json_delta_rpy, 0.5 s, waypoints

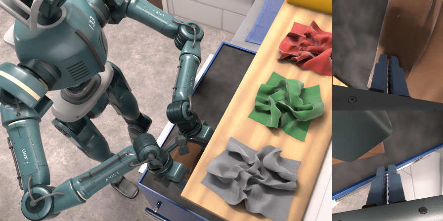R 547 -186 476, 47 -1 -88, 88 1 47, 5. L 557 -27 425, 48 1 -88, -88 1 -48, 4. Base. Camera 736 -403 1417, -34 39 -86, 86 49 -12

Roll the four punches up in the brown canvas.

{"right": {"position": {"x": 0.3, "y": -0.1, "z": -0.1}, "grip": 0.07}, "left": {"position": {"x": -10.9, "y": -0.6, "z": -4.6}, "rotation": {"roll": 0.0, "pitch": -1.5, "yaw": 0.0}, "grip": 0.06}, "base": {"forward": -0.1, "left": 0.0, "turn_left": 0.0}}
